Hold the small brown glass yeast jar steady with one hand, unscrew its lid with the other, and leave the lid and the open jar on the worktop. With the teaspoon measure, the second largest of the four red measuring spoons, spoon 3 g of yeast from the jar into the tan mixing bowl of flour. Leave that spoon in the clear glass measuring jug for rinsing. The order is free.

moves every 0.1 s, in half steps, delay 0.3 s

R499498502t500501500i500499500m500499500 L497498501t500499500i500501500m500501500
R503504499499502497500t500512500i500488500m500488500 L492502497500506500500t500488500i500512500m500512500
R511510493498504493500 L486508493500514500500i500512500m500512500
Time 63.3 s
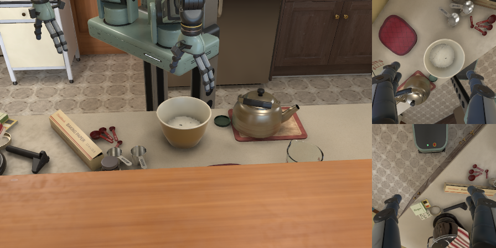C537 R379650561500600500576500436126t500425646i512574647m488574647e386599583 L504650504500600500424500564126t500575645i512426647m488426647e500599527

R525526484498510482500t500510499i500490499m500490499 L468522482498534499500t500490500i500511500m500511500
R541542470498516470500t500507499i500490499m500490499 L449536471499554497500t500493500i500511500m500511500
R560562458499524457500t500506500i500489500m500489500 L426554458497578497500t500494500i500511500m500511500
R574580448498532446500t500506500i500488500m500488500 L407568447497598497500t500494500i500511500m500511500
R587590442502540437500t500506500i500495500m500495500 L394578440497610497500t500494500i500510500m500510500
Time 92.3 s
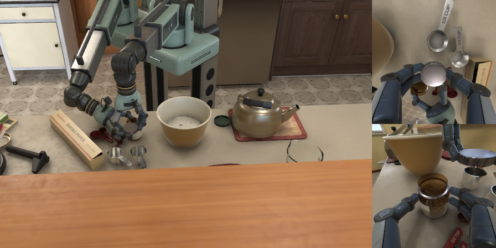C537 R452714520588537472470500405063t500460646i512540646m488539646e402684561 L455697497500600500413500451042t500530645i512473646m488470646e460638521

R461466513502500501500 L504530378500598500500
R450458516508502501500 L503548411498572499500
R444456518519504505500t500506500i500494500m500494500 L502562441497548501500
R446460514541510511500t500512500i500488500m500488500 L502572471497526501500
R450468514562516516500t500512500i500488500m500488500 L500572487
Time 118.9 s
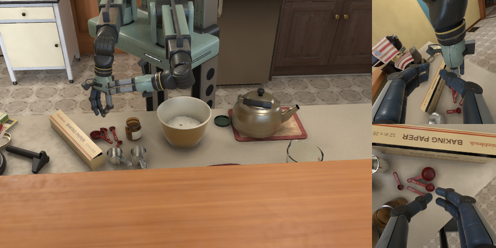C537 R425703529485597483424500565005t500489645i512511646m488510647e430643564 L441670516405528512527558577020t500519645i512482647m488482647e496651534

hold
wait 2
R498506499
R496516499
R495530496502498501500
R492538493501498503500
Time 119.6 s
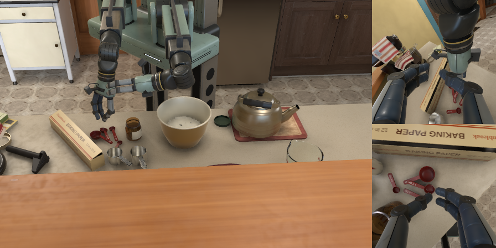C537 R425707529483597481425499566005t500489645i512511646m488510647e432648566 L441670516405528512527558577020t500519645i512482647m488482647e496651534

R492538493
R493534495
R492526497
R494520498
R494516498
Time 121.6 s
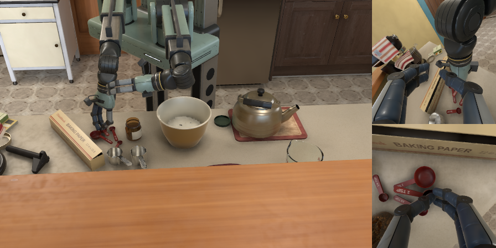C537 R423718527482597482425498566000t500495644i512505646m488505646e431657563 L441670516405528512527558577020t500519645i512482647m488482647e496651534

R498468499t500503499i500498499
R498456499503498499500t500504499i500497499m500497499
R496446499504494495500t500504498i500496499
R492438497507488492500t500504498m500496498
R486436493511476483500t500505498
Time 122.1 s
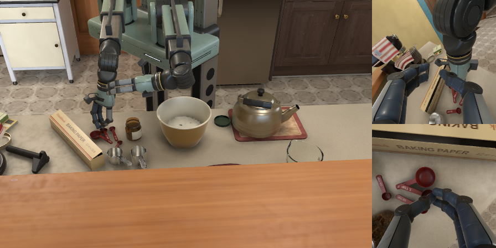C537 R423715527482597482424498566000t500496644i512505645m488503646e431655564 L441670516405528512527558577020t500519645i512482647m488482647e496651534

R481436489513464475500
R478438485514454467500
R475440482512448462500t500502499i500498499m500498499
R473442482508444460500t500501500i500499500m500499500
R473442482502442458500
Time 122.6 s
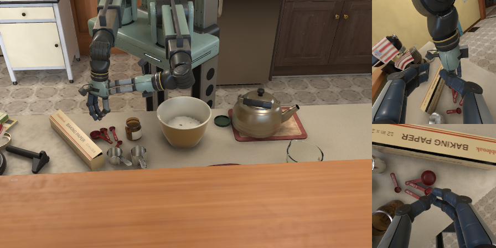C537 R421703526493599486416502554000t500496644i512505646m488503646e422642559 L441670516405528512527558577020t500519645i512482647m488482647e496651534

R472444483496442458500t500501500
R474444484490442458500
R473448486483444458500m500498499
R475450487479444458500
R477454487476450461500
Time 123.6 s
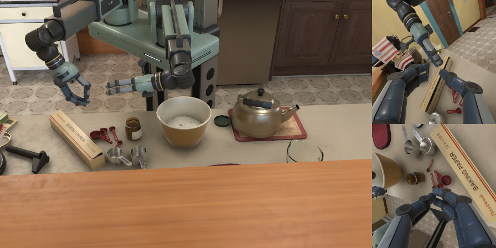C537 R414682520551586493415549481000t500496645i512505646m488504646e387632548 L441670516405528512527558577020t500519645i512482647m488482647e496651534

hold
R497498501498500499500
hold
hold
Rt500501499
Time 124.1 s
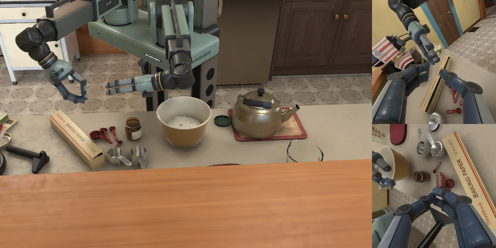C537 R413680519557582494420553472000t500496645i512505646m488504646e384632548 L441670516405528512527558577020t500519645i512482647m488482647e496651534

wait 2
R503504503505506504500
R506512507511516510500t500500499i500499500m500499500
R515526512522532521500t500497500i500502500m500503500
R522540516529548532500t500494501i500505500m500506500
R530550522532562540500t500494501m500507500
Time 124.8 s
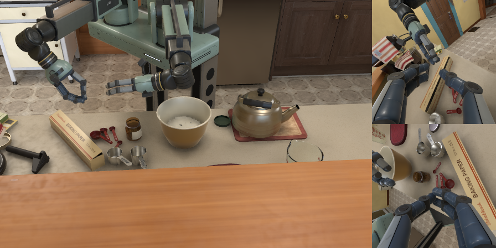C537 R413680519556582493420553472000t500495645i512505646m488504646e384632548 L441670516405528512527558577020t500519645i512482647m488482647e496651534

R532558524530570545500
R535560528525576548500
R533562527518578549500
R533566527508576548500i500501500
R532568524501572545500
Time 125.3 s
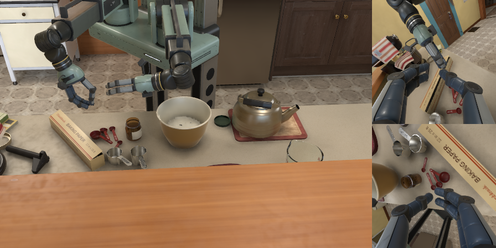C537 R417689522536593494407537509003t500489645i512509646m488510646e398634551 L441670516405528512527558577020t500519645i512482647m488482647e496651534

R525570520498558535500
R517572512496542524500
R507568505497524514500
R501564498
R497552497
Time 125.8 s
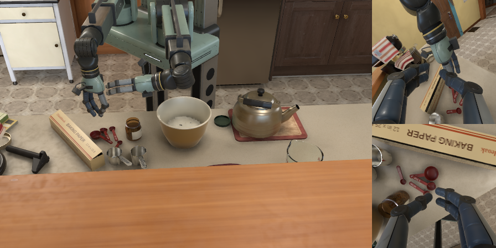C537 R422702527502600492418507557005t500489645i512510646m488511646e421642557 L441670516405528512527558577020t500519645i512482647m488482647e496651534

R497540497
R498530499
R498522499
R498516499
R498510499
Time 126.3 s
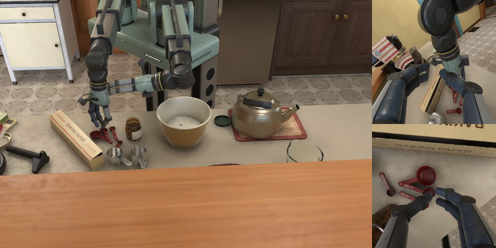C537 R423715527495599491424502565005t500489645i512511646m488511646e425653558 L441670516405528512527558577020t500519645i512482647m488482647e496651534

R498506499
hold
hold
Rt500498501
hold
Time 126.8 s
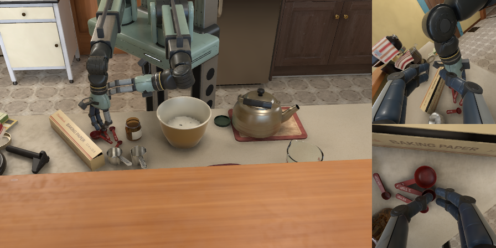C537 R423718527495599490424503565004t500490645i512511646m488511646e425655558 L441670516405528512527558577020t500519645i512482647m488482647e496651534

Rt500497502
hold
hold
Rt500497502
hold
Rt500496502
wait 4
Rt500496501
Rt500498501i500499500
Rt500504500i500496500m500496500
hold
Rt500505500i500495500m500496500
Ri500501500m500496500
Rt500503498i500496498m500498499
Rt500507496i500492496m500495497
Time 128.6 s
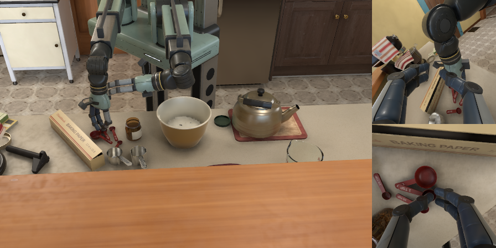C537 R423718527495599490424503565000t500492645i512508647m488508646e425655558 L441670516405528512527558577020t500519645i512482647m488482647e496651534

Rt500510494i500489495m500493496
hold
Rt500509496m500493497
hold
hold
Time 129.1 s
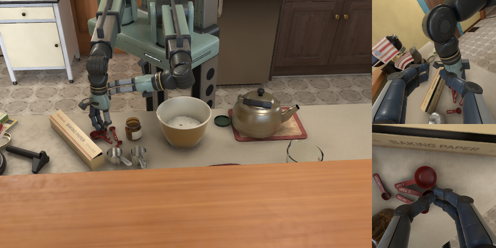C537 R423718527495599490424503565000t500495644i512507646m488505645e425656558 L441670516405528512527558577020t500519645i512482647m488482647e496651534

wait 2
R499500504
R495500509
R490500516
R485498524t500507497i500493497m500495498
R479500533t500502499i500499500m500499500
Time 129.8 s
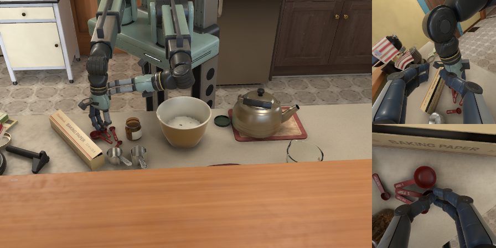C537 R423718527495599490424503565000t500495644i512506646m488505645e425656558 L441670516405528512527558577020t500519645i512482647m488482647e496651534

R477498540t500501500m500501501
R473498545i500500501
R473498545
R477494540
R483488530
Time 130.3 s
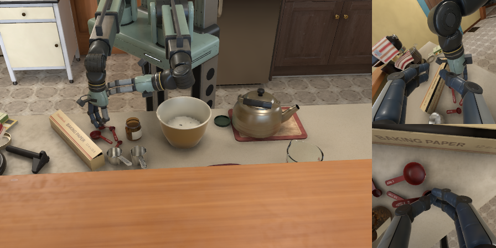C537 R420718532495599490424503565000t500496644i512504645m488504645e423655562 L441670516405528512527558577020t500519645i512482647m488482647e496651534

R489482517t500503499i500498499m500498499
R495478509t500504499i500497499
R497480503t500504498m500497499
R497484501t500505497i500496498m500496498
Rt500506497i500495498m500495498
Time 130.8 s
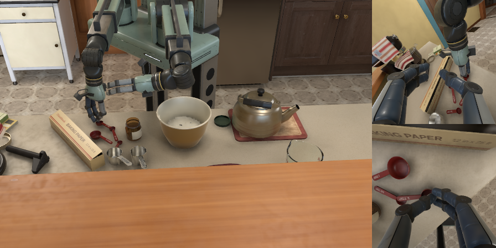C537 R416716539495599490424503565000t500497644i512504646m488504645e419654569 L441670516405528512527558577020t500519645i512482647m488482647e496651534

Rt500507497i500494498
R500496500i500494498m500494498
Rt500502500i500498500m500499500
Rt500500501i500499500
Rt500500499i500500499m500499500
Rt500500499i500499500m500499500
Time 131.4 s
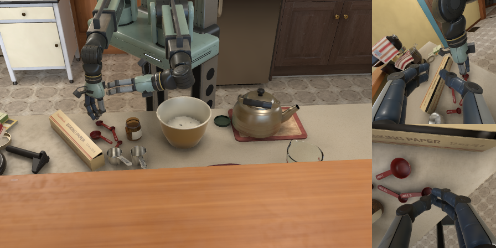C537 R416714539495599491424502565000t500498644i512503646m488504646e419652570 L441670516405528512527558577020t500519645i512482647m488482647e496651534

hold
Rt500501500i500499500
R497500501500496500500t500499500i500501500m500501500
R497500501500488500500t500489501i500511501m500511501
R500498500502474501500t500478501i500522501m500521501
R501498498504456501500t500476500i500524500m500523500
R501496496504440501500t500484500i500516500
R501496496506430502500
R503496497506424502500i500503500m500503500
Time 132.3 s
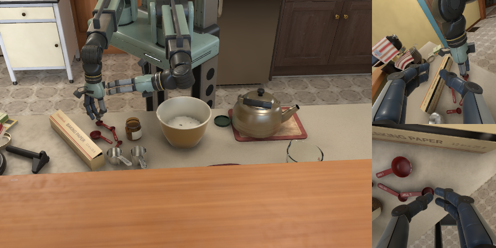C537 R416714539496599491421502561010t500486645i512513647m488513647e419652570 L441670516405528512527558577020t500519645i512482647m488482647e496651534

R504496495506422502500
R504496495504422501500
R502494494504422501500
R501494496506422502500
R503494497506422502500
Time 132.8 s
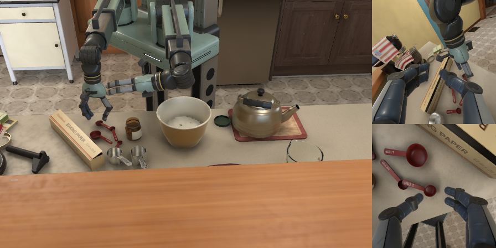C537 R417713538498600493402499519042t500470645i512529647m488529646e418651567 L441670516405528512527558577020t500519645i512482647m488482647e496651534

R503496497506422502500
R504496495506424500500
R504496495506424500500
R504496495506426502500
R501496496504434501500
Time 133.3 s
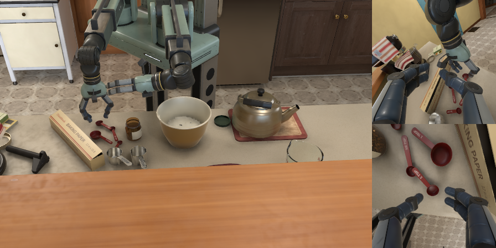C537 R418713537500600496406498466042t500470645i512529647m488529647e418651565 L441670516405528512527558577020t500519645i512482647m488482647e496651534

R501496498504450501500
R500500500502468501500
R500506500502482501500
R500516500500492500500
R500522500
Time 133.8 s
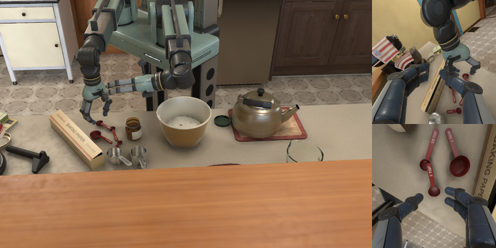C537 R419712536500600500435500424042t500470645i512529647m488529647e419650561 L441670516405528512527558577020t500519645i512482647m488482647e496651534

R497526501
R497524501
R497520501
R500514500
R499508502t500505500i500494500m500495500
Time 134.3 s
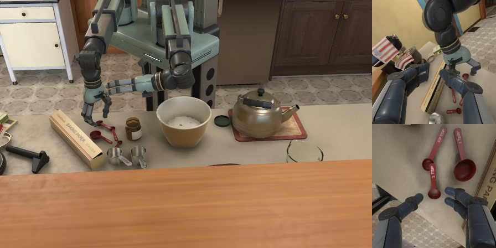C537 R419716536500600500439500421042t500470645i512529647m488529647e419654561 L441670516405528512527558577020t500519645i512482647m488482647e496651534

R499504502
Rt500505500i500494500m500495500
Rt500505500i500494500m500495500
Rt500505500i500494500m500495500
Rt500505500i500494500m500495500
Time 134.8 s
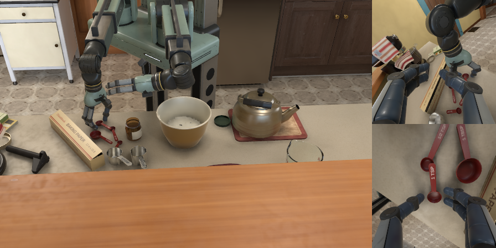C537 R419719536500600500439500421035t500473645i512525647m488526647e419656561 L441670516405528512527558577020t500519645i512482647m488482647e496651534

Rt500505500i500494500m500495500
Rt500505500i500494500m500495500
Rt500499500i500499500m500495500
Rt500503498i500497498m500498499
Rt500507497i500494497m500497498
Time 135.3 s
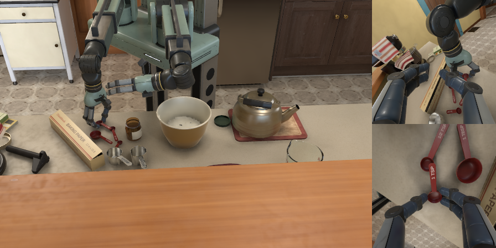C537 R419719536500600500439500421021t500480646i512518647m488519647e419656561 L441670516405528512527558577020t500519645i512482647m488482647e496651534

Rt500510497m500496498
hold
Rt500507498
hold
R498496499i500494498
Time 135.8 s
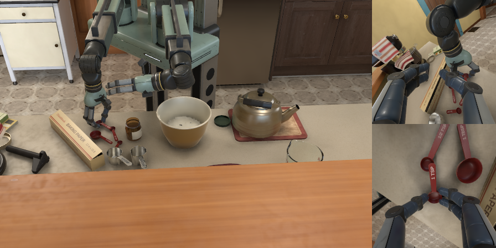C537 R419719536500600500439500421018t500482645i512517646m488517646e419656561 L441670516405528512527558577020t500519645i512482647m488482647e496651534

R498490499
R498484499
R499474502
R499464502
R499456502
R500452500
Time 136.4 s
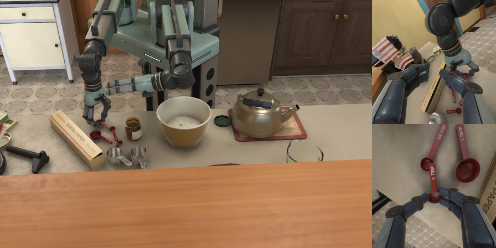C537 R419717536500600500439500421018t500482645i512517646m488518646e419655561 L441670516405528512527558577020t500519645i512482647m488482647e496651534

R500458500
R498466499
R497478501
R497488501
hold
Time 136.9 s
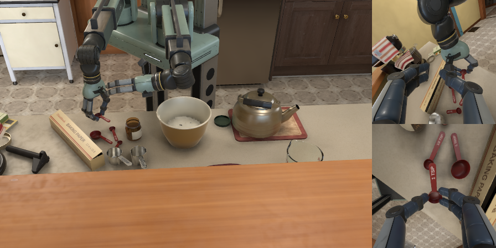C537 R419709536500600500439500421018t500482645i512517646m488518646e419649561 L441670516405528512527558577020t500519645i512482647m488482647e496651534

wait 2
R494494500501498498500
R486490497499494497500
R473478492498490493500
R462466488498484489500
R452450480497476484500
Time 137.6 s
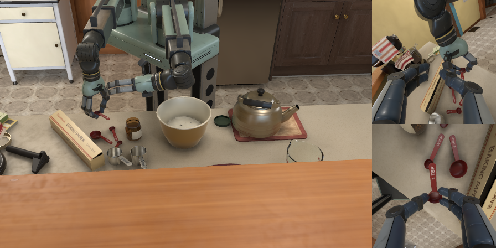C537 R419707536500600500439500421018t500482645i512517646m488518646e419646561 L441670516405528512527558577020t500519645i512482647m488482647e496651534

R450438473497468480500
R460428464494462476500
R475420459492458476500
R496420454490458475500
R515422454487458476500
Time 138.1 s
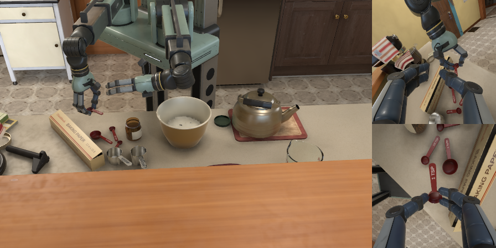C537 R412701533508600499449503414018t500482645i512517646m488518646e409641559 L441670516405528512527558577020t500519645i512482647m488482647e496651534

R528434459489464479500
R534444466490470481500
R530462475492478486500
R523474483495486492500
R514486492
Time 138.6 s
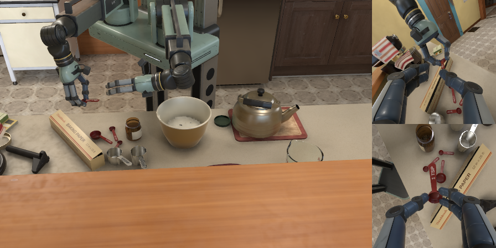C537 R412685524525597497476503403018t500482645i512517646m488518646e400629551 L441670516405528512527558577020t500519645i512482647m488482647e496651534

hold
hold
R500498500498500499500
hold
hold
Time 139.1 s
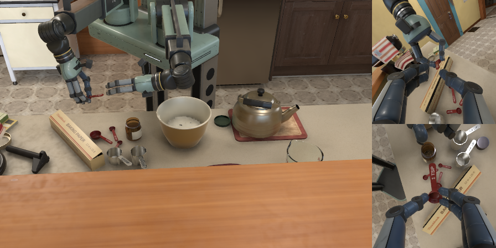C537 R416680521531595496486501401018t500482645i512517646m488518646e401626547 L441670516405528512527558577020t500519645i512482647m488482647e496651534

R497498501
hold
hold
R497498501
hold
R497498501
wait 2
L495504502501500504500
L490514503501498509500
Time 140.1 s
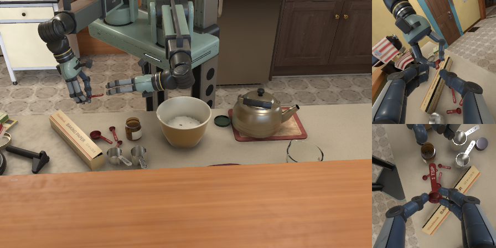C537 R416680520531595496486500401018t500482645i512517646m488518646e401626548 L441670516405528512527558577020t500519645i512482647m488482647e496651534

L482528504505498517500
L475538506504498523500
L468536505505498521500
L468530505503498516500
L468520505503498510500
L468512505
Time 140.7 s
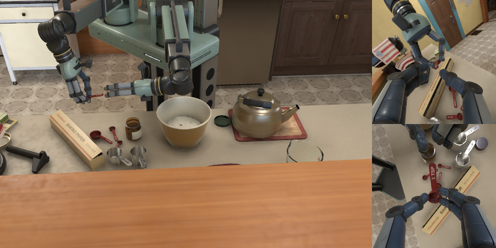C537 R416680520531595496486500401018t500482645i512517646m488518646e400626548 L438674517403521511522559578020t500519645i512482647m488482647e495658535

L473506503
L480504501
L489502502
hold
hold
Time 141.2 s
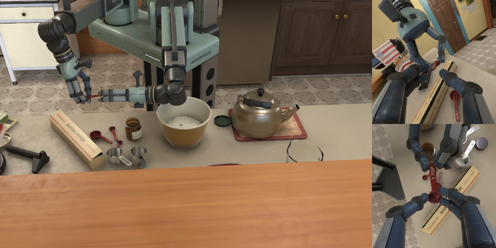C537 R416680520531595496486500401018t500482645i512517646m488518646e400626548 L432678517401513511516559579020t500519645i512482647m488482647e491665536

Lt500496500i500505500m500506500
hold
Ri500495499m500494498 Lt500495500i500505500m500506500
Lt500495500i500505500m500506500
Lt500496500i500505500m500506500
